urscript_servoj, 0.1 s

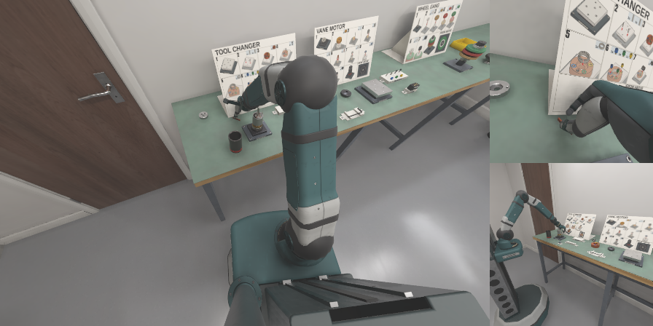R joints -11 30 105 3 32, 662 145 893, 10 35 -93, 97 -25 1, 4, tips 15 33 124, 15 61 126, 6 43 74. Torso joints 546. Base. Camera 8 166 1483, 52 -5 -85, -10 -99 0
servoj([-0.1866, 0.5176, 1.8399, 0.0490, 0.5656])
rq_move(243)
set_thumb([0.015, 0.033, 0.124])
set_index([0.015, 0.061, 0.126])
set_middle([0.006, 0.043, 0.074])
set_torso([0.546])
set_base([0.000, 0.000, 0.0000])

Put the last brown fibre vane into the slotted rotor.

servoj([-0.1854, 0.5323, 1.8478, 0.0265, 0.5647])
rq_move(242)
set_thumb([0.014, 0.032, 0.125])
set_middle([0.006, 0.044, 0.075])
set_base([0.000, 0.000, -0.0001])
